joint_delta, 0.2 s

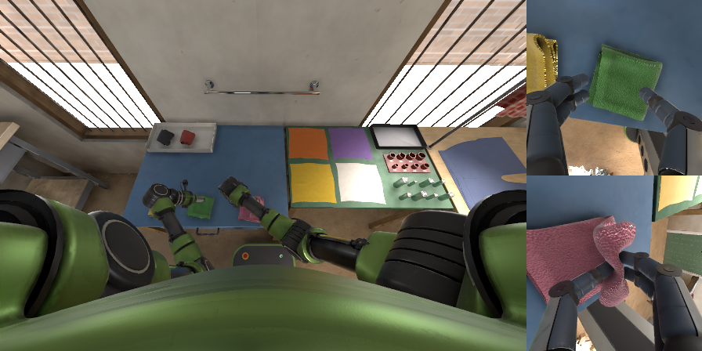R joints -50 14 71 0 -85 145, 369 47 820, -6 -65 -76, -6 -76 65, 6, tips 0 -9 142, 12 14 146, -12 15 146. L joints 37 -11 106 37 -104 56, 383 356 853, 24 9 -97, 4 -100 -8, 65, tips 0 42 145, 12 -40 146, -12 -40 146. Torso joints 719. Base. Head 0 63. Camera 95 2 1705, 45 0 -89, 0 -100 0

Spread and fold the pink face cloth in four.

R481546408482521522494t500505498i500491497m500491497 L510503495502500493501t500500500i500500500m500500500 B500500500 E501500
